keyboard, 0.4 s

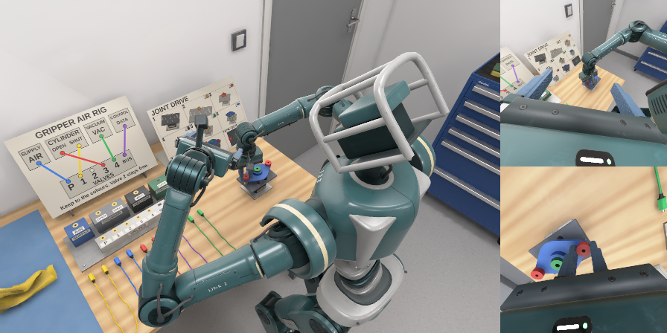R 3 908 842, 0 100 0, -92 0 -38, 24. L -72 533 597, 17 43 89, 94 21 -28, 110. Base. Camera 1818, 1 71 70, 100 -2 0

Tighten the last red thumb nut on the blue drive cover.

R> e47 x24
